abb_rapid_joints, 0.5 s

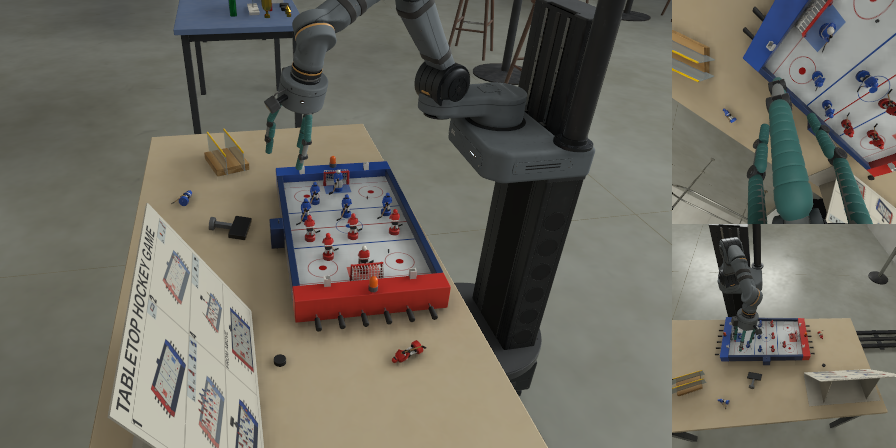R joints 0 -22 23 97 -37 67 112, 601 74 167, 17 -22 -96, -97 13 -20, 80. Torso joints 708. Base. Camera 728 1236 739, -17 -82 -55, -98 19 1
MoveAbsJ [0.0,-22.4,22.7,97.3,-36.7,67.1,112.4], vmax, fine, tool0;
g_MoveTo 79.9;
Set_torso [708.0];
Set_base [0.0,0.0,0.0];

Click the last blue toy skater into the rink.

MoveAbsJ [1.2,-22.6,27.4,94.0,-44.0,60.9,99.6], vmax, fine, tool0;
